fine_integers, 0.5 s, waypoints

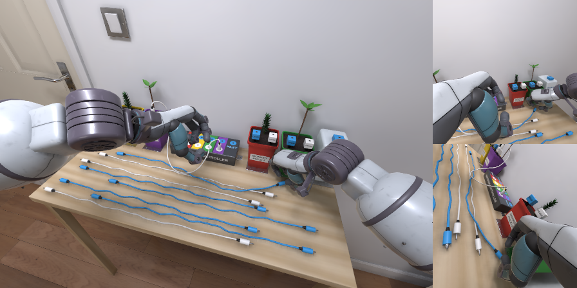R 836 -151 38, 21 -13 -97, 69 72 5, 10, tips 24 37 133, 26 80 135, 9 54 93. L 697 88 240, 15 -56 -81, -99 -4 -16, 13, tips 24 -35 133, 26 -82 135, 9 -55 93. Base. Camera 334 -27 578, 74 18 -65, 25 -97 2
83582,-15096,3759,10931,26839,-615,953,2417,3690,13340,2610,7971,13519,880,5395,9256,69674,8818,24001,19244,-19480,7646,1333,2385,-3457,13306,2591,-8206,13536,874,-5455,9287,0,0,0

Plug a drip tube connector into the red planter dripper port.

84921,-15745,60,10578,26978,-566,951,2431,3620,13327,2633,7904,13523,880,5473,9233,69679,8843,24001,19254,-19480,7636,1348,2470,-3444,13304,2575,-8223,13544,875,-5457,9299,3,-2,-4
